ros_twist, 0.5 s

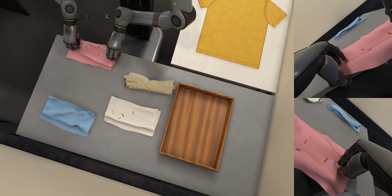R 365 -190 20, 5 6 -100, 100 0 6, 6, tips 16 33 124, 24 55 125, 6 56 125, -13 57 121. L 346 9 8, 33 -6 -94, -94 -1 -33, 50, tips 17 -14 124, 27 -80 125, 6 -80 125, -16 -80 121. Base. Camera 762 348 1165, -19 -6 -98, -30 95 0

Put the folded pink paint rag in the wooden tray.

right_twist: {linear: {x: 0.011, y: 0.000, z: 0.000}, angular: {x: -0.01, y: -0.06, z: 0.00}}
right_gripper: {position: 0.000}
right_thumb: {thumb_x: 0.002, thumb_y: 0.015, thumb_z: -0.003}
right_index: {index_x: 0.001, index_y: -0.013, index_z: -0.002}
right_middle: {middle_x: 0.000, middle_y: -0.008, middle_z: -0.002}
right_ring: {ring_x: 0.001, ring_y: -0.014, ring_z: 0.000}
left_twist: {linear: {x: 0.000, y: 0.000, z: 0.000}, angular: {x: 0.00, y: 0.00, z: 0.00}}
left_gripper: {position: 0.048}
left_thumb: {thumb_x: -0.002, thumb_y: 0.001, thumb_z: -0.002}
left_index: {index_x: 0.000, index_y: 0.000, index_z: 0.000}
left_middle: {middle_x: 0.000, middle_y: 0.000, middle_z: 0.000}
left_ring: {ring_x: 0.000, ring_y: 0.000, ring_z: 0.000}
cmd_vel: {linear: {x: 0.000, y: 0.000}, angular: {z: 0.000}}
